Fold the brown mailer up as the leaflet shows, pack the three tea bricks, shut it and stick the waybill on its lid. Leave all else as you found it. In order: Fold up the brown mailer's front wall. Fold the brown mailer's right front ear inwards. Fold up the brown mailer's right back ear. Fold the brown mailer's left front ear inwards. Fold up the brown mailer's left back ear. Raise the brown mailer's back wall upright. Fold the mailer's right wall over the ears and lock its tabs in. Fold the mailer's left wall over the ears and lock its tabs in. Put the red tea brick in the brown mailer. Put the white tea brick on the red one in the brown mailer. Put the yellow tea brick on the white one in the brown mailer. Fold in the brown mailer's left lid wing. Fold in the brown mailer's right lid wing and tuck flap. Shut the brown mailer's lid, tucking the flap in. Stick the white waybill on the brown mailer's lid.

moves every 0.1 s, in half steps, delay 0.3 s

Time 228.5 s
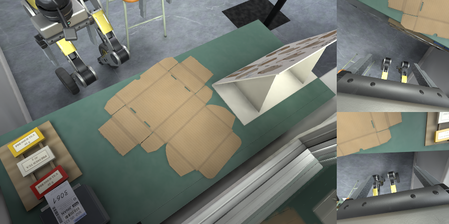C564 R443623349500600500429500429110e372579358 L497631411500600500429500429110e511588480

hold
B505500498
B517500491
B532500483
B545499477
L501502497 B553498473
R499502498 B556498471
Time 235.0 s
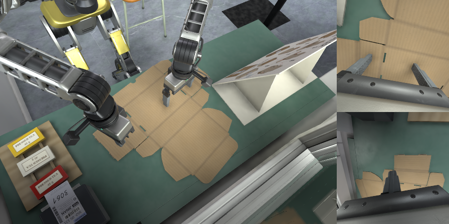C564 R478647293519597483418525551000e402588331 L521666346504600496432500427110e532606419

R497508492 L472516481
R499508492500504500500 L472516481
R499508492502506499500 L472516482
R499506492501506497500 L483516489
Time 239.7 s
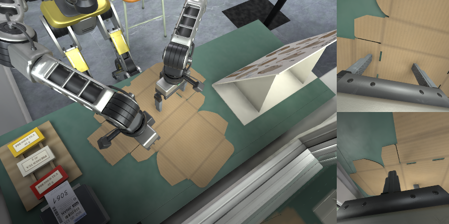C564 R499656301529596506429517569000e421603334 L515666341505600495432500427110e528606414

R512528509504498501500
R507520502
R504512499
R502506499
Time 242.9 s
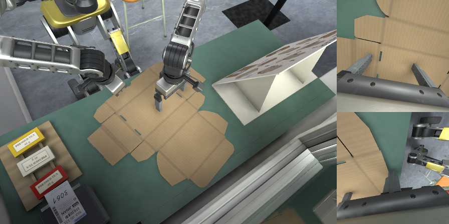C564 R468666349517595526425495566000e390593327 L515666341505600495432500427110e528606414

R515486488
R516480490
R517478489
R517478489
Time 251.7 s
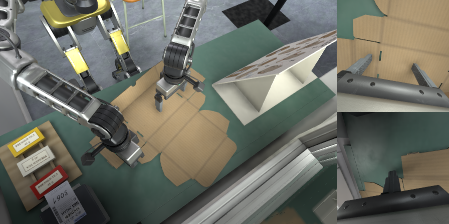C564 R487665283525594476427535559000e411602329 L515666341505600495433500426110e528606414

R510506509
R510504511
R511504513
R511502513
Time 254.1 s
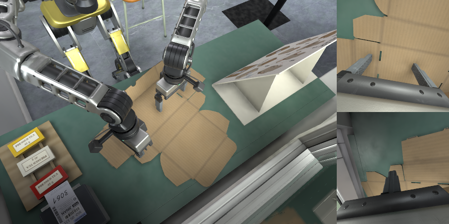C564 R492657289526594476427535559000e413598331 L515666341505600495433500426110e528606414

R536508540532498488500
R535506538534498488500
R532514535533496490500
R529526534530496493500
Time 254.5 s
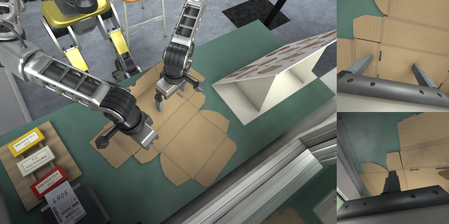C564 R498656296532594491429530564000e415600332 L515666341505600495433500426110e528606414

R525532527521496499500
R519534517511496502500
R512528509507498502500
R506520504505498502500
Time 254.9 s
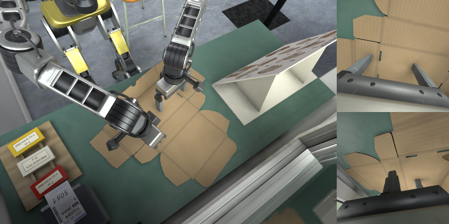C564 R505659304538592513429519568000e421607333 L515666341505600495433500426110e528606414

R503512501
hold
hold
hold
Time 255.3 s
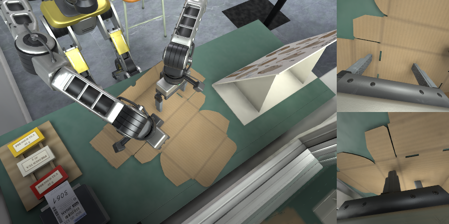C564 R507664307536591519428515567000e427612337 L515666341505600495433500426110e528606414

R482486479486502503500
R461472459474504505500
R450472446470506507500e444450476
R450486439471504508500e457460486
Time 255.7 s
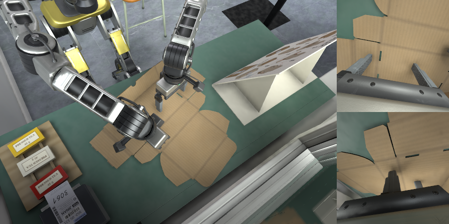C564 R506664306535592517427515567000e428612337 L515666341505600495433500426110e528606414

R447496432471502508500
R446506428471502508500
R456524437476502509500
R470538453481502507500
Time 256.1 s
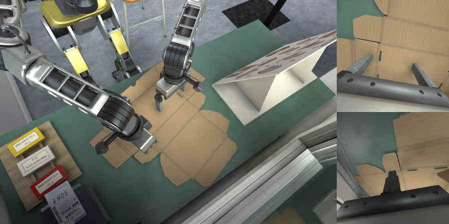C564 R496659294531595495429527564000e416603332 L515666341505600495433500426110e528606414

R485540476489500504500
R498528494496500501500
R506518504
R509512507
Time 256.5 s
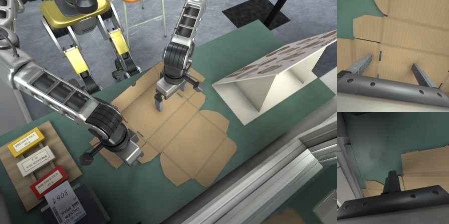C564 R487664282526594478428534560000e411602329 L515666341505600495433500426110e528606414

R510508509
R513506512
R513508512
R512506510
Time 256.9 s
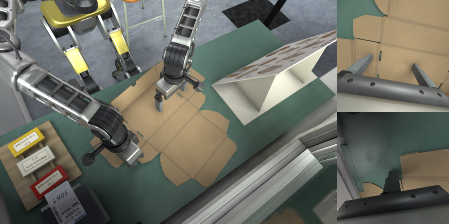C564 R487666283526594477428534560000e411603329 L515666341505600495433500426110e528606414

R512504509504500499500
R512498510505498496500
R512492510508498493500
R513484512514498491500
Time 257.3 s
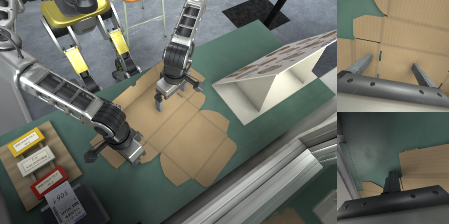C564 R488667284525594477428534560000e411603330 L515666341505600495433500426110e528606414

R516480513515498488500
R517480517513498489500
R521480522512498491500
R523482523510498492500
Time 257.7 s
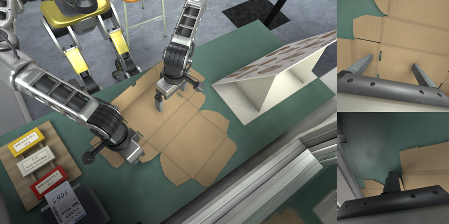C564 R489664285529594482430534562000e410603329 L515666341505600495433500426110e528606414

R524484525509498495500
R525488527507498495500
R529492532508498499500
R534496534510498503500
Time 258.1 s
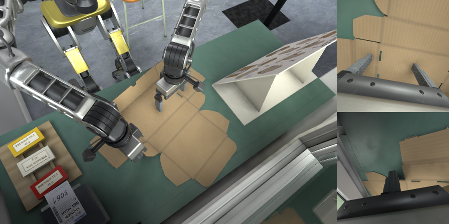C564 R492659289535593488431534564000e409602329 L515666341505600495433500426110e528606414

R535498538515498501500
R535502538521498499500
R532514535526496497500
R531526533528496494500
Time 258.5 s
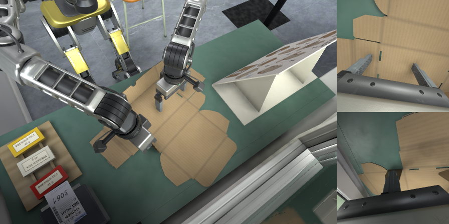C564 R498656296535593495430530565000e414601331 L515666341505600495433500426110e528606414

R524532525522496496500
R518534519513496502500
R512528510506498504500
R508522504503498503500
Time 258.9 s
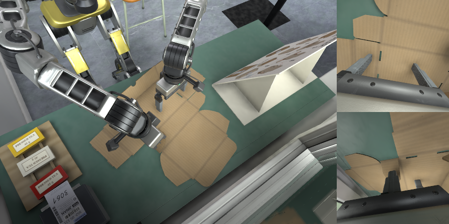C564 R504659304538592513429519568000e421607333 L515666341505600495433500426110e528606414

hold
R502506499
hold
hold
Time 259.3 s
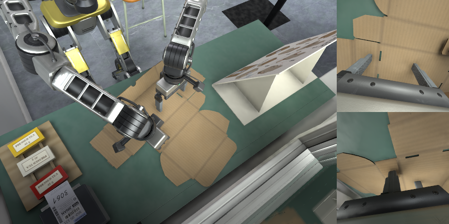C564 R506664306536592518428515567000e428612337 L515666341505600495433500426110e528606414

R485462495492492503500
R469424490484482504510
R465422492482474502507
R473448497484470502510
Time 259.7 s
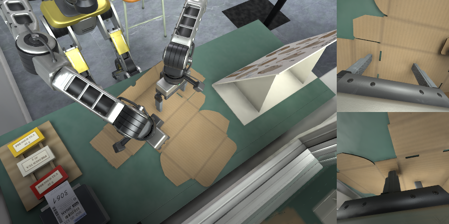C564 R506664306535592518427515567000e427612337 L515666341505600495433500426110e528606414

R480472503486468503500
R485490505487466505515
R488500509489464506500e497488503
R488500509489466504507e492484501
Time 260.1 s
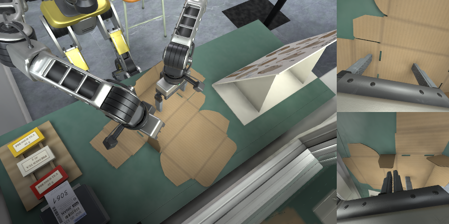C564 R499648305531594512415522548012e420602334 L515666341505600495433500426110e528606414

R487500511489466504500
R486502509489466504508
R488500507487466505500
R488500507487464505508
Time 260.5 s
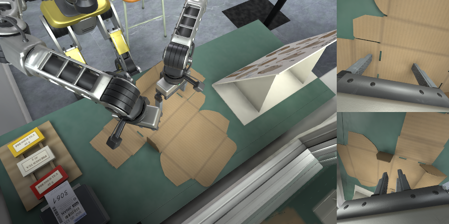C564 R496647308525596510405522522027e418598333 L515666341505600495433500426110e528606414

R488502507489464506500
R488502507489466506510
R489500506489466504500
R489500506489466504513
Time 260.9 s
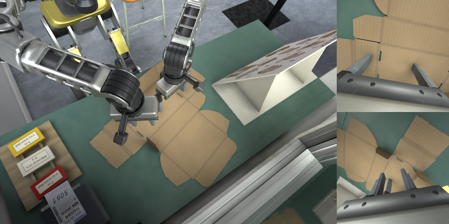C564 R493647310520598507402520494043e416596333 L515666341505600495433500426110e528606414

R490502508491466505500
R492504507492464507515
R491504505493464509500
R493504505493464509514
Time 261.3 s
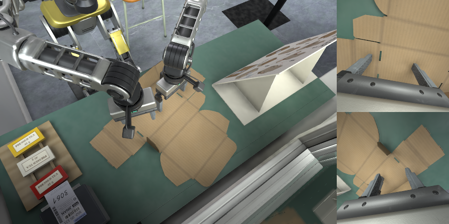C564 R490647312515599502407515467066e414595332 L515666341505600495433500426110e528606414

R493504505495464508500
R493504505494464507515
R493504505492466507500
R492504503494468507500
